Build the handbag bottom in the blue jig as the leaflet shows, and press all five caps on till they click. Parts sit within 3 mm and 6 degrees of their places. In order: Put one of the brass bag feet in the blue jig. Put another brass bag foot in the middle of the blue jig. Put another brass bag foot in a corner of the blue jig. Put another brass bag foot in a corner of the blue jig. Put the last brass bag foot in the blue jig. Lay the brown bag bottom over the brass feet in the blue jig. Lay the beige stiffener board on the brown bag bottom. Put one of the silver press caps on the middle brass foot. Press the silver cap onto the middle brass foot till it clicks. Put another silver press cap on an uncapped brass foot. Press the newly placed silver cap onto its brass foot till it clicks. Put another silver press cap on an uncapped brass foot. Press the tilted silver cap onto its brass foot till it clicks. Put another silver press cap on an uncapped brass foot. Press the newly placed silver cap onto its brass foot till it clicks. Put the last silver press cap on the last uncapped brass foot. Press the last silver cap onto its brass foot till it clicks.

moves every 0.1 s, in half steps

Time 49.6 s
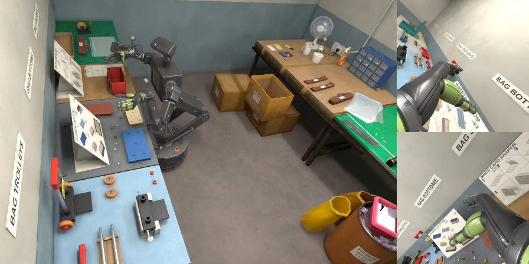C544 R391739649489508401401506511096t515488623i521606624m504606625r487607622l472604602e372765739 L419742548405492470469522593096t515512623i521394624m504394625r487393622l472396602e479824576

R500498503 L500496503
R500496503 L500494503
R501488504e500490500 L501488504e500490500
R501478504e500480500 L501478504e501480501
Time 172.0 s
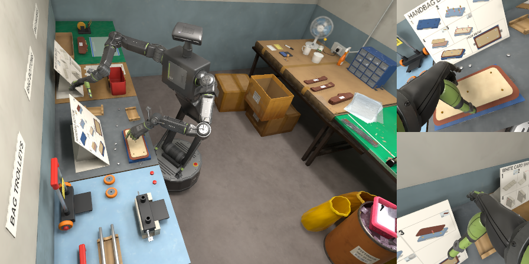C544 R348769585478581446408501538096t515469612i521625612m504625613r488625609l471621588e389714676 L443808544486597522592504539072t516512623i515394624m506456575r490460567l479461561e548764525

L503498500r500500499l500499497
hold
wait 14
L503494500t500498501i500502501
L503478497t500484501i500517500
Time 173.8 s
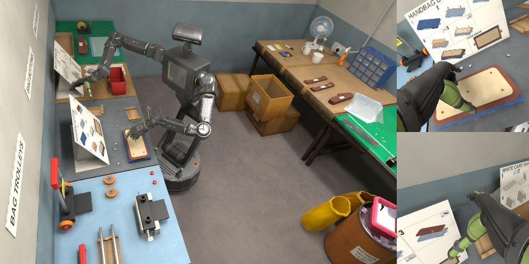C544 R348769585478581446408501538096t515469612i521625612m504625613r488625609l471621588e389714676 L443807544486597522592504539070t515511623i515395624m506456574r490460566l478461560e548764525

L501462493501498501500t500483498i500517499
L494468489503488503500i500514496e491486492
L488482486506478503500t500491492i501513483e487498499
L484496485509472505500t500489486i501511485
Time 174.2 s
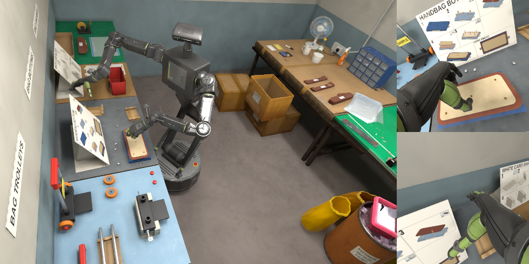C544 R348769585478581446408501538096t515469612i521625612m504625613r488625609l471621588e389714676 L440801541482596523587504549039t516492619i516420615m506456574r490460566l478461560e547762523

L480504483509470505500t500488486i501510488
L474512481507468507500t501489490i501509497
L471516478507466507500t501490496i500506500
L468522478507466507500t501494499i501505500
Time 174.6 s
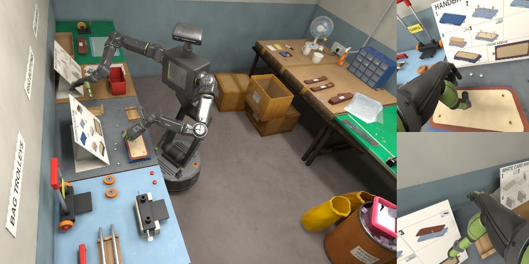C544 R348769585478581446408501538096t515469612i521625612m504625613r488625609l471621588e389714676 L434804537472593524572504569020t517478607i517429608m506456574r490460566l478461560e542767527

L467524479507468507500t500498500i500504500
L466526478509468505500
L466528478510468507500t500500499i500502500
L469528481507468507500t500497500
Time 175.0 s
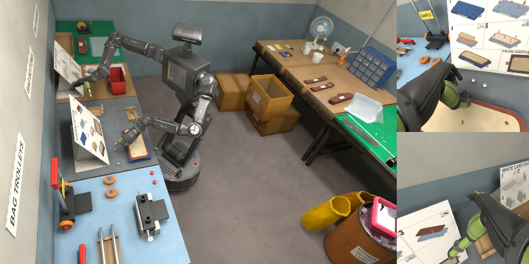C544 R348769585478581446408501538096t515469612i521625612m504625613r488625609l471621588e389714676 L425811532462590522553501585017t517477606i517432608m506456574r490460566l478461560e535773533

L474528484507468507500
L477526489506472506500t500496499i501506498m500500499r500500499l501500499e468516525
L481528493504478504500t500498500i500501500m501500500r501500500l501500500e471512522
L486528497501486504500t501495498i501506498m500500499r500500499l500500499e478510520
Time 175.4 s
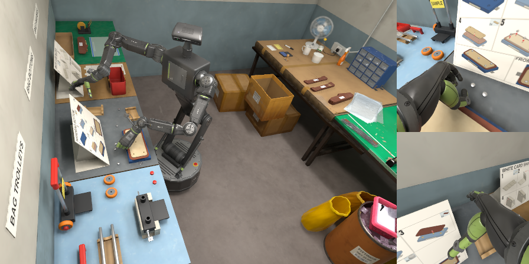C544 R348769585478581446408501538096t515469612i521625612m504625613r488625609l471621588e389714676 L419817529455587518536499593012t517473606i517435607m506456574r490460566l479461559e528777539

L490528502t501500500i500498500m500500501r500500501l500500501
L496518501500500500500i500498500l500500501
Lt500502501l501500500
hold
Lr500500499
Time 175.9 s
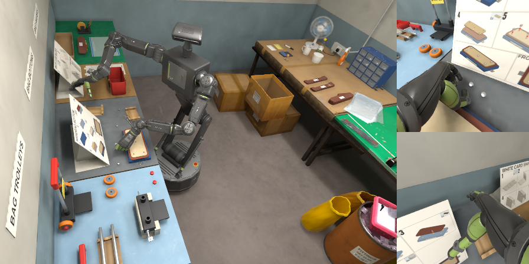C544 R348769585478581446408501538096t515469612i521625612m504625613r488625609l471621588e389714676 L418820529455587518535499594013t517473606i518433607m506456574r490460566l479461559e527778541

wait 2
L492510500
L479524499
L472532501
L473532502
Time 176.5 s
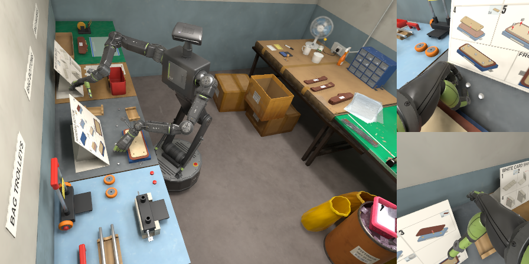C544 R348769585478581446408501538096t515469612i521625612m504625613r488625609l471621588e389714676 L413825529455587519535498594013t517473606i518433607m506456574r490460566l479461559e522779544

L482528502
L492522503
L499512501
hold
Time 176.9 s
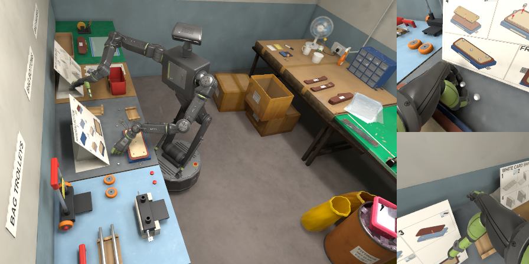C544 R348769585478581446408501538096t515469612i521625612m504625613r488625609l471621588e389714676 L410830530455587518535498594013t517473606i518433607m506456574r490460566l479461559e519779547

hold
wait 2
L503498500t500495500i500505500
L503500500
hold
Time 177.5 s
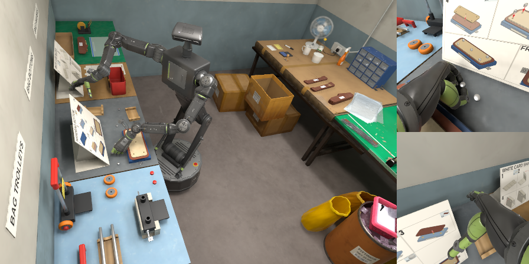C544 R348769585478581446408501538096t515469612i521625612m504625613r488625609l471621588e389714676 L410830530455587518535499594007t518469606i518437608m506456574r490460566l479461559e518779547

Li501505500
Lt500499500
Lt500502500i501505500
Li499500500
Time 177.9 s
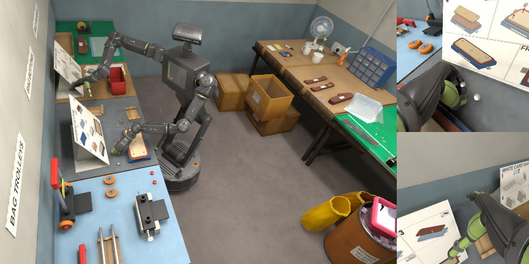C544 R348769585478581446408501538096t515469612i521625612m504625613r488625609l471621588e389714676 L410831530455587518535499594005t518469606i519441608m506456574r490460566l479461559e518779547

Lt500498499i500502499m500500499
Lt500494497i500504497m500500497r500500497l500500498
Lt500492497i501507497
Lt500495498i501506498m500500497r500500497l501500497
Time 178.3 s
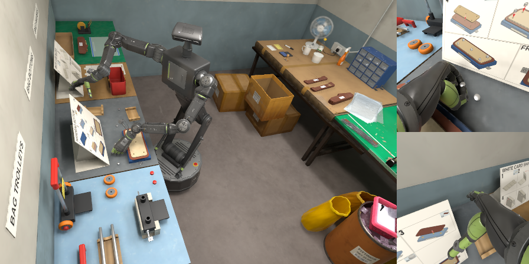C544 R348769585478581446408501538096t515469612i521625612m504625613r488625609l471621588e389714676 L410831530455587518535499594003t518467605i518441607m506456572r490460563l479461558e518779547

Lt500497500i501504499m500500497r500500497
Lt500498500m500500497r500500497l501500498
Lt500498499m500500497r500500497l500500498
L501500501m500500497l500500498
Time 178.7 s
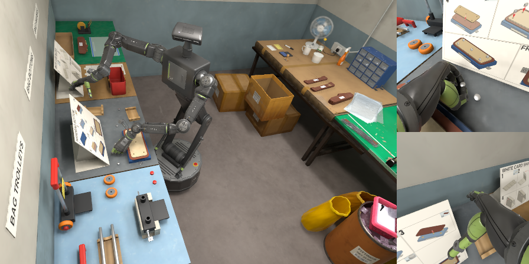C544 R348769585478581446408501538096t515469612i521625612m504625613r488625609l471621588e389714676 L410831530455587518535499594003t518467606i519441608m506456568r490460560l479461555e518779547

Lm500500497r500499498l500499498
L501486501
L501464501t500497499i500505498m500499498l500499499
L511442503499494501500t500498499i500504498m500499498r499499498l500499499
